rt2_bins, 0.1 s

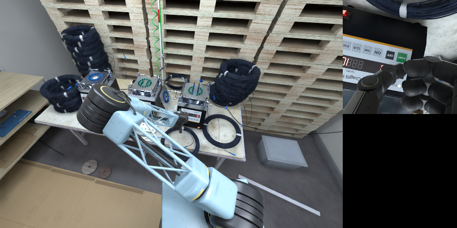R 699 91 154, 68 -21 -70, 17 98 -13, 0, tips 0 0 176, 30 14 132, 0 14 132, -30 14 132. Base. Head -2 50. Camera 17 201 989, 65 -2 -76, -4 -100 0

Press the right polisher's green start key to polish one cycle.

0 128 128 122 128 128 128 255 128 128 128 128 128 128 128 128 128 128 128 128 128 128 128 128 128
